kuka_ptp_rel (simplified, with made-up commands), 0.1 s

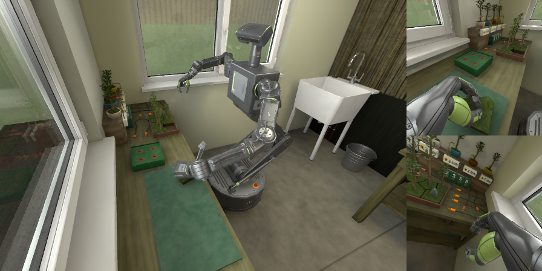R joints 89 116 -95 131 68 -49 43, 327 -445 137, 7 13 -99, 96 -29 3, 35, tips 15 22 124, 24 72 125, 6 72 126, -10 40 66, -21 39 59. L joints 63 51 -67 51 125 -73 -37, 538 325 56, -33 -47 -82, -82 57 1, 19, tips 15 -28 124, 24 -61 125, 6 -65 125, -10 -40 61, -21 -40 55. Torso joints 310. Base. Camera 704 939 707, -31 -76 -58, -93 36 3

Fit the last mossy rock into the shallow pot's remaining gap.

R: GRIP(35.1)
L: PTP_REL {A1 0.86, A2 0.53, A3 0.25, A4 0.98, A5 -0.38, A6 -0.56, A7 1.30}
L: GRIP(4.7)
L: SET_middle({middle_x -0.5, middle_y 0.9, middle_z 0.0})
L: SET_ring({ring_x 0.0, ring_y 0.0, ring_z -1.0})
L: SET_little({little_x -0.6, little_y 0.2, little_z -1.3})
